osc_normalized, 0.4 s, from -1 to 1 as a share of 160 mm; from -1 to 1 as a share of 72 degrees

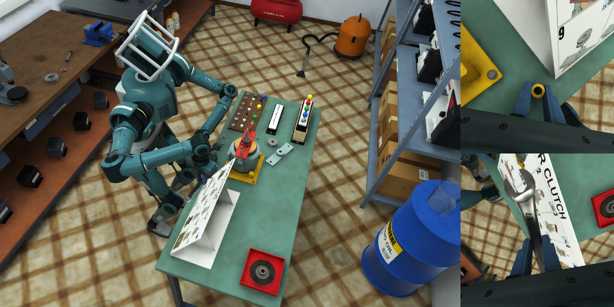R 430 -346 1101, 0 0 -100, 98 -20 0, 17. L 357 -86 789, 32 -37 -87, -77 -64 0, 19. Base. Camera 737 -1047 2150, -18 63 -76, 95 32 4

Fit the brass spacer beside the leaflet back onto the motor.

[0.000, 0.000, 0.000, 0.000, 0.000, 0.000, 1.00, 0.031, 0.015, 0.289, 0.000, 0.001, 0.027, 1.00, 0.000, 0.000, 0.000]
